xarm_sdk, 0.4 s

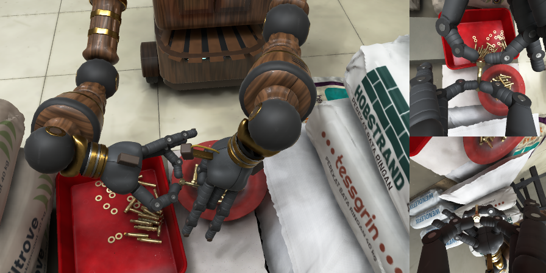R 688 -128 365, 5 88 -47, -93 21 30, 8, tips 0 -15 129, 23 88 141, 0 11 131, -23 88 140. L 693 -95 342, -14 -47 -87, -99 11 10, 0, tips 0 11 128, 23 -88 141, 0 -6 130, -23 -88 141. Camera 1101 -125 992, -63 6 -77, 11 99 -1
right.set_servo_cartesian([688.0, -127.6, 365.0, 147.2, 56.1, -130.8])
right.set_gripper_position(57)
right.move_thumb(0.0, -15.2, 129.5)
right.move_index(23.0, 88.1, 140.5)
right.move_middle(0.0, 10.9, 131.1)
right.move_ring(-23.0, 88.4, 140.3)
left.set_servo_cartesian([692.6, -94.7, 342.0, 173.5, -28.8, -93.3])
left.set_gripper_position(0)
left.move_thumb(0.0, 11.1, 128.1)
left.move_index(23.0, -87.5, 140.9)
left.move_middle(0.0, -6.5, 130.4)
left.move_ring(-23.0, -87.5, 140.9)

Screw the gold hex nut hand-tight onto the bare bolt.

right.set_servo_cartesian([688.1, -127.2, 365.3, 147.2, 56.1, -130.8])
right.set_gripper_position(147)
right.move_thumb(0.0, -21.6, 129.4)
right.move_index(23.0, 94.7, 136.0)
right.move_middle(0.0, 19.4, 131.0)
right.move_ring(-23.0, 94.4, 135.9)
left.set_servo_cartesian([692.6, -95.0, 342.2, 173.6, -28.8, -93.3])
left.move_thumb(0.0, -0.5, 120.4)
left.move_index(23.0, -87.3, 141.1)
left.move_middle(0.0, 12.8, 115.1)
left.move_ring(-23.0, -87.3, 141.1)
